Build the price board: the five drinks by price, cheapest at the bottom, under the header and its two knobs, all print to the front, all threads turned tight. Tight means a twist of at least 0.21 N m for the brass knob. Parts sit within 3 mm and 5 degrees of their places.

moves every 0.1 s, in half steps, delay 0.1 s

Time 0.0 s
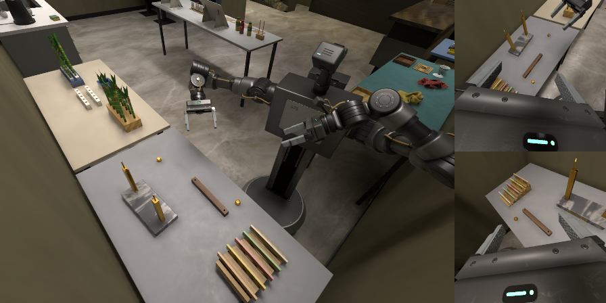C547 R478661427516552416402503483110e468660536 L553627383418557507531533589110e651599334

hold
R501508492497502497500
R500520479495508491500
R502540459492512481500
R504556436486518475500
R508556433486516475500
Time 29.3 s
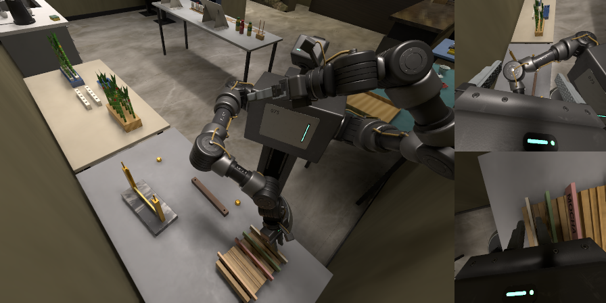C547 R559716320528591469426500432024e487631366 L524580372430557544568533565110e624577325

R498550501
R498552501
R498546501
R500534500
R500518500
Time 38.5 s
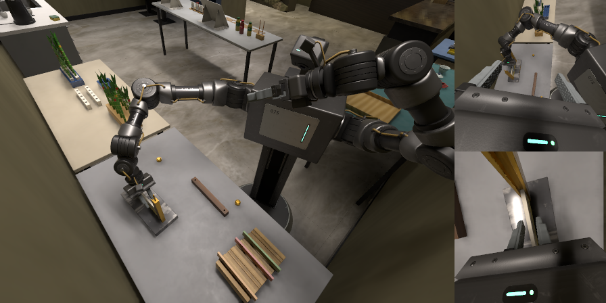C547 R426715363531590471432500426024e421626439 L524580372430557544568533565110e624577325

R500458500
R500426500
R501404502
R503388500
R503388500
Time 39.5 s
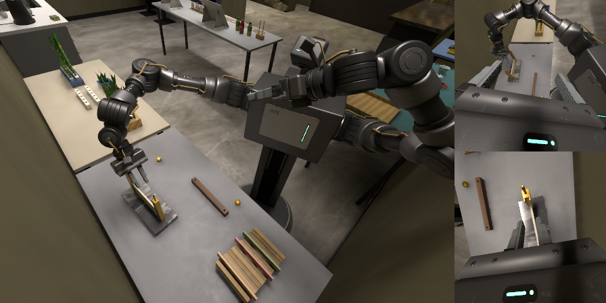C547 R427674362531590471432500427024e424607443 L524580372430557544568533565110e624577325

R577464440499502498500
R590484429
R591492428499502498500
R590500429497502497500
R589504432497504497500
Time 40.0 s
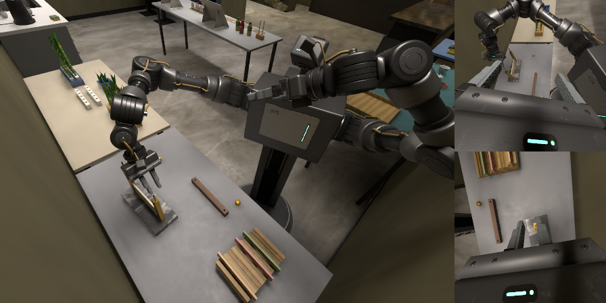C547 R446664348531590470431500427024e428601432 L524580372430557544568533565110e624577325

R589512432497502497500
R591518431497502497500e527504433
R587526432497502497500
R587532432
R585538433497502497500
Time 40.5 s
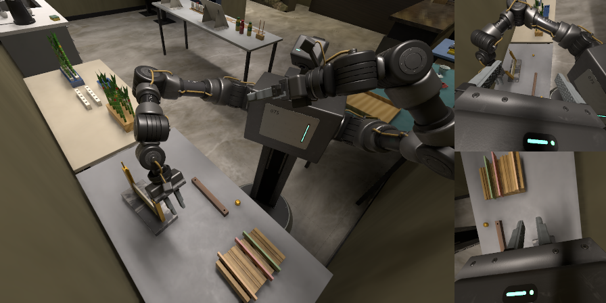C547 R468668331533589468430500429024e435602415 L524580372430557544568533565110e624577325

R583542435496502498500
R582544436496504498500
R580546437
R580550437499502498500
R580552437497502497500
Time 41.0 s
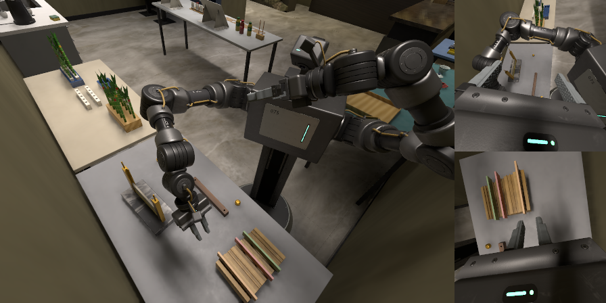C547 R490678314534588466428500430024e445609397 L524580372430557544568533565110e624577326

R579554438
R577556440496502498500
R576556441
R576556441497504500500
R570552446
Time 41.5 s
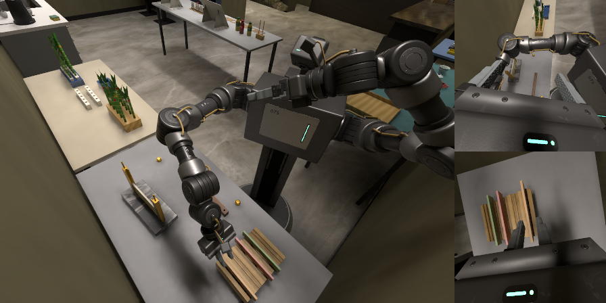C547 R510693299535587464427500431024e461620380 L524580372430557544568533565110e624577326

R561548454497502500500
R544536465
R529524478
R512512490
hold
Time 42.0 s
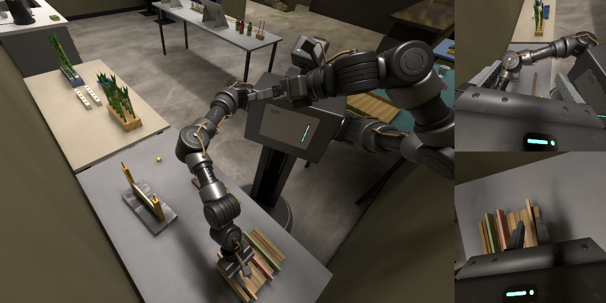C547 R524703288534586462426500432024e476628370 L525580371430557544568533565110e624577326

hold
hold
R500516500
R500532500
R501548502
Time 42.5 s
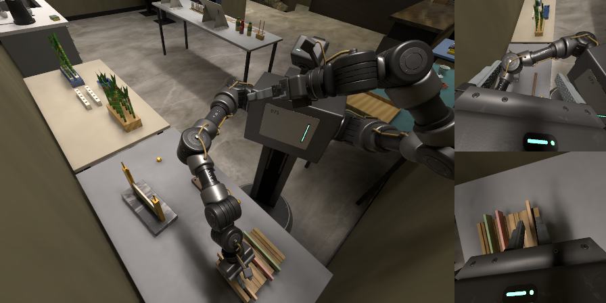C547 R524706288534586462426500432024e476629370 L525580372430557544568533565110e624577325

R500548500
R498546501
R499534498
R501518502
R501506502
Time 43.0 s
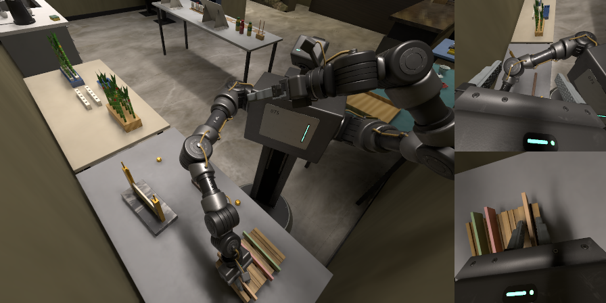C547 R524716288534586462426500432024e478636369 L524580372430557544568533565110e624577325

hold
R500500500499500498476
hold
hold
hold
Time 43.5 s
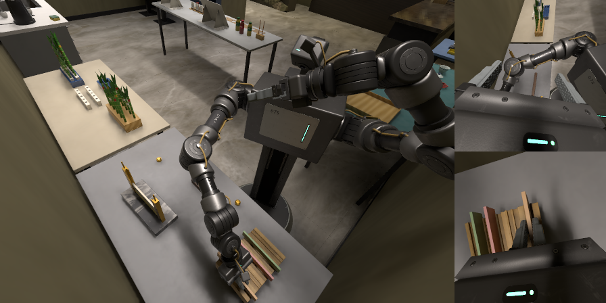C547 R524717288535586462426500432008e477637370 L524580372430557544568533565110e624577325

hold
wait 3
R498478501
R494456505
R474432519
R453422537503500500500e442438531
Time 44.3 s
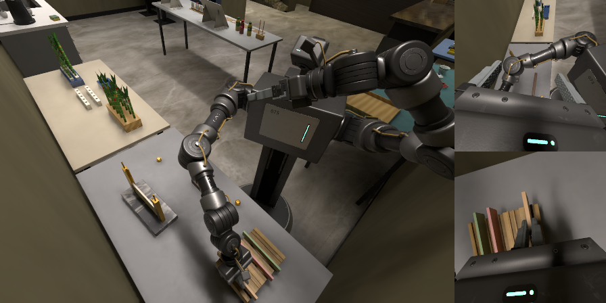C547 R524713288535585461426500432007e476635370 L524580371430557544568533565110e624577325

R436416549e431428543
R430422557503498500500e428436551
R427426559501496502500
R427424556
R427426556
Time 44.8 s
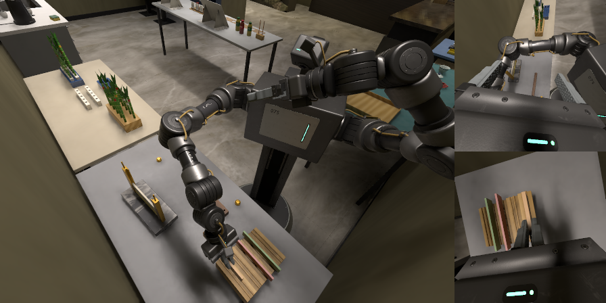C547 R509693300535586462427500432007e459619381 L524579372430557544568533565110e624577325

R426426558
R427428559503498500500
R423432560503496500500
R421436562
R418440564
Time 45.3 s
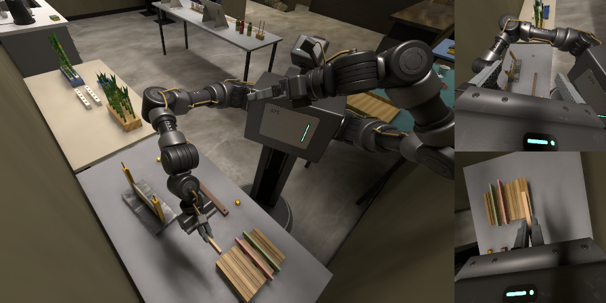C547 R490675314535586464428500431007e444608398 L524580372430557544568533565110e624577325

R417448565501498502500
R415456567501496502500
R412462569
R410468571e472480576
R409478572503498500500
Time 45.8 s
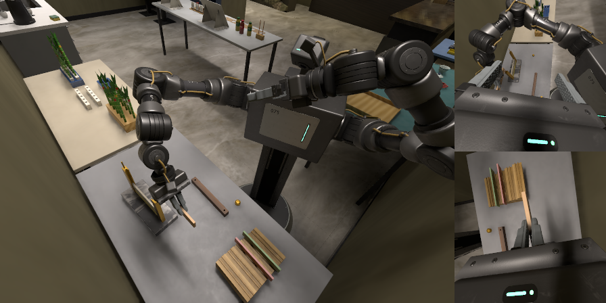C547 R468662330535587465430500429007e434602418 L524580372430557544568533565110e624577325

R409486572501496502500
R409494572
R407498573501498502500
R407500573503498500500
R409504569
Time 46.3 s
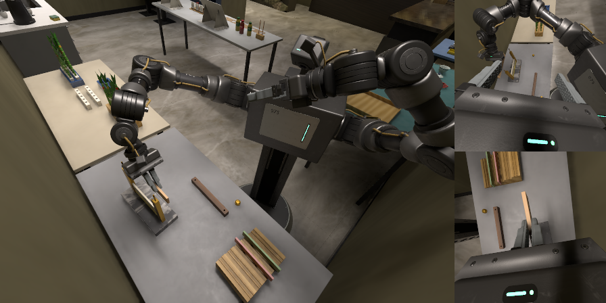C547 R445659349535587466431500428007e427601436 L524580372430557544568533565110e624577325

R421520562501498502500
R436538551
R462552529501498502500
R485556510
R499554498501500502500
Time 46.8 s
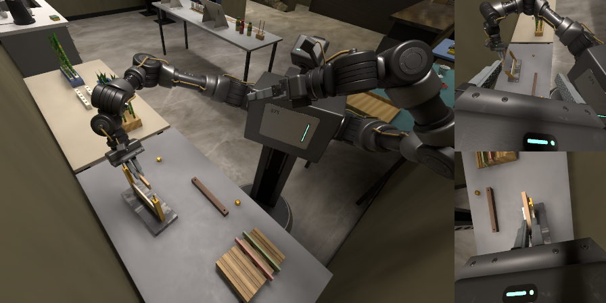C547 R426665363536587467432500426007e424605445 L524580372430557544568533565110e624577325

R502548499
R503542500
R501534502
R500520500
R500508500
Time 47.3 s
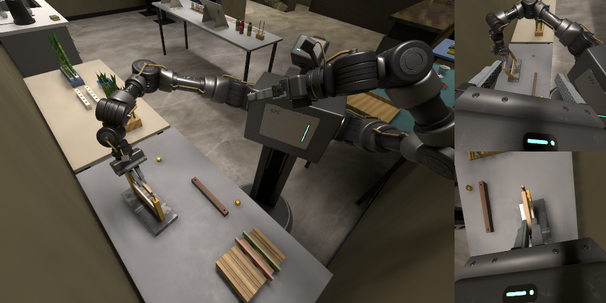C547 R426677363535588468432500426007e423611445 L524580372430557544568533565110e624577325

hold
hold
hold
hold
hold
R500504500
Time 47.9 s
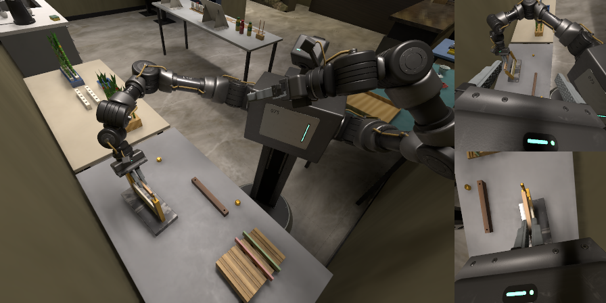C547 R426679363535588467432500426007e423611445 L524580372430557544568533565110e624577325

R500508500
R500512500
R500512500e502496499
R502508499e502496499
R505504496
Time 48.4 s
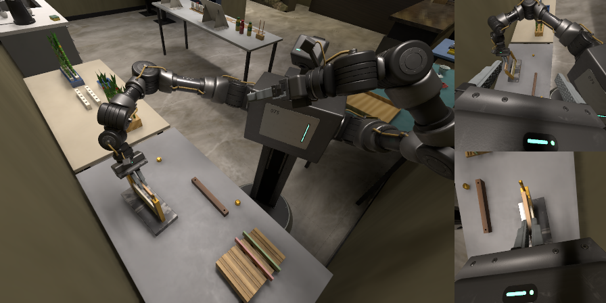C547 R426681363535588468432500426007e423612445 L524580372430557544568533565110e624577325

R505502496499500498500
R503502497497500497500
R500504500496500495500
R498508501495500497500
hold
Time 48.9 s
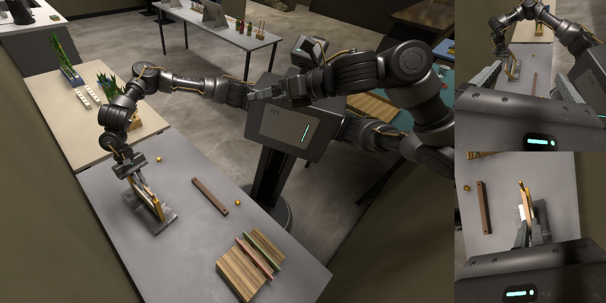C547 R427682362537586466432500426007e422612445 L524580372430557544568533565110e624577325

R500502500499500498500
hold
hold
hold
R501516502
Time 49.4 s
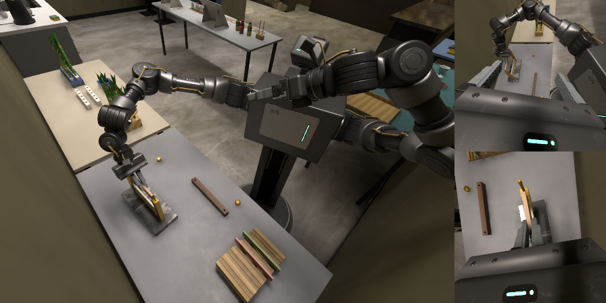C547 R427683362538586465432500426007e422613446 L524580372430557544568533565110e624577325

R501534502
R500556500
R498572501
R498578501
R498570501
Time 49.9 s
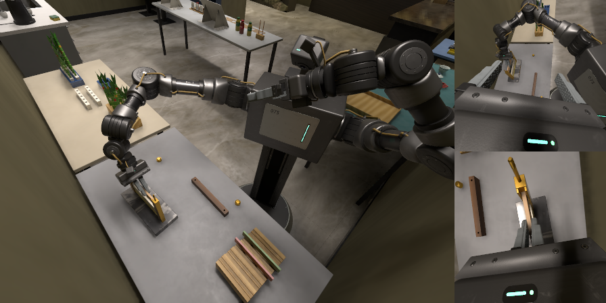C547 R427695362538586465432500426007e421618445 L524580372430557544568533565110e624577325

R500552500
R503536500
R502522499
R500514500
R500506500
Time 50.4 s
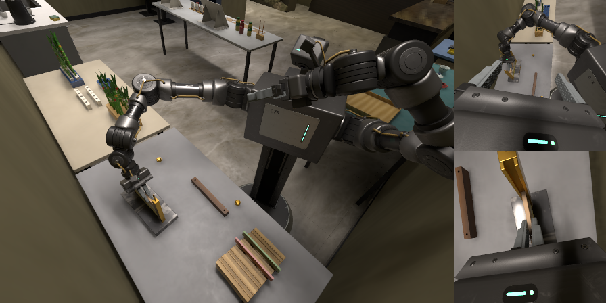C547 R427706362538586465432500426007e421625444 L524580372430557544568533565110e624577325

hold
hold
hold
R500502500500500500517
hold
hold
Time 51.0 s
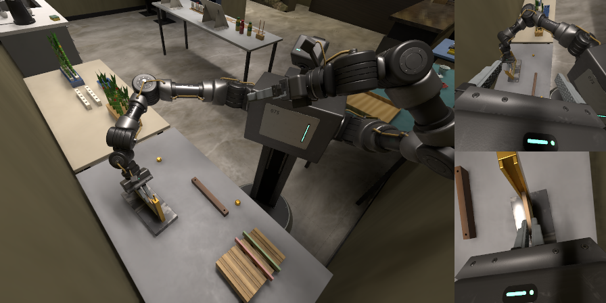C547 R427706362538585465432500426011e421625444 L525580372430557544568533565110e624577325

hold
R500496500
R500480500
R500458500
R500426500
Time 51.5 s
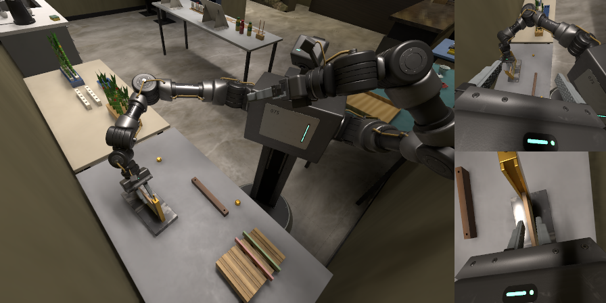C547 R426704362538585465432500426024e421624444 L524580372430557544568533565110e624577325

R501402502
R503388500
R503388500e510444505
R507388496e513440497
R518396490e515442496
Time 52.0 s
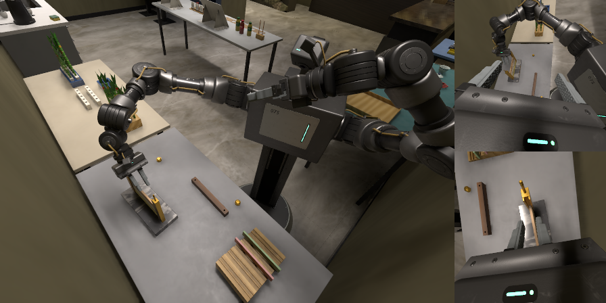C547 R427679362538585465432500426024e422614447 L524580372430557544568533565110e624577325

R547424476500502497500e511464488
R579452460
R598476449499502498500
R601488446497502497500
R601494446
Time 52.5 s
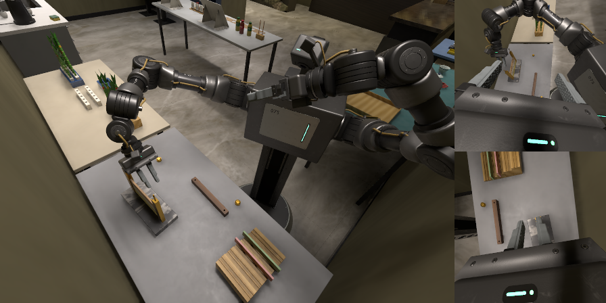C547 R443664354538585464431500427024e424605443 L524580372430557544568533565110e624577325

R602498447497502497500
R602506447496502498500
R602514447496502498500e513504444
R598522449497502497500e518502438
R598528449497502497500e521506432
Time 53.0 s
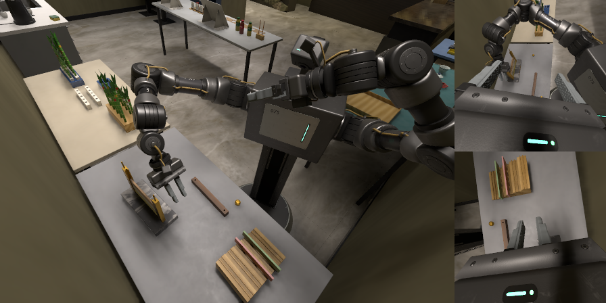C547 R469666341539583461430500429024e427606431 L524580372430557544568533565110e624577325

R596536450497502497500e523512431
R595540451497502497500
R591544452497502497500
R591548452496502498500
R591550452496502498500
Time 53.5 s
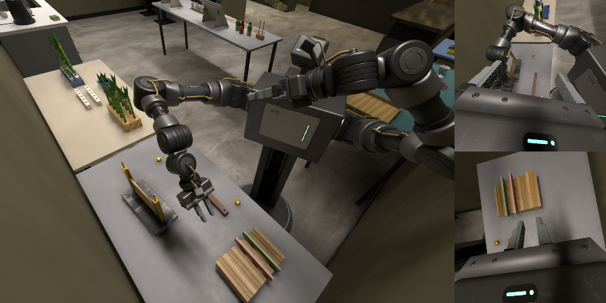C547 R493676328540582459429500430024e434609413 L524580372430557544568533565110e624577325

R589552453
R587556455499502498500
R587556455497502497500
R586558456e555536432
R586560456496502498500
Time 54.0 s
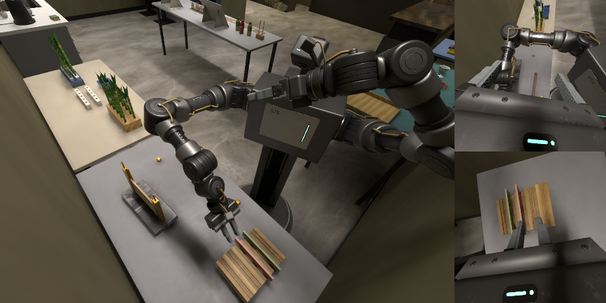C547 R516689317541581457428500431024e445618393 L525580372430557544568533565110e624577325

R583560456
R583562459499504498500
R574558461
R565550466497502500500
R547538476
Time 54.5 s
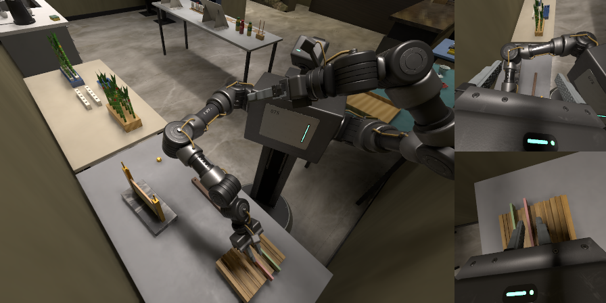C547 R537705306541580456426501432024e462629378 L525580371430557544568533565110e624577326

R532524486
R515512493499500498500
hold
hold
hold
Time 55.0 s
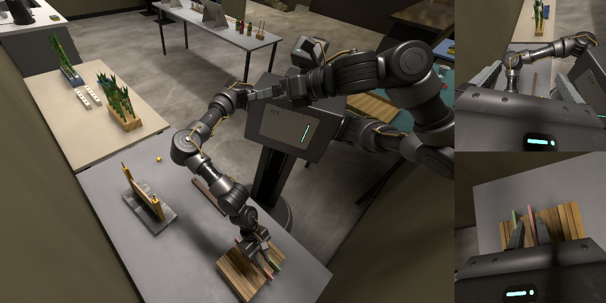C547 R543709303542579455426500432024e469635374 L525580372430557544568533565110e624577326

R500500500
R500508500
R500524500
R500542500
R500550500
R500548500
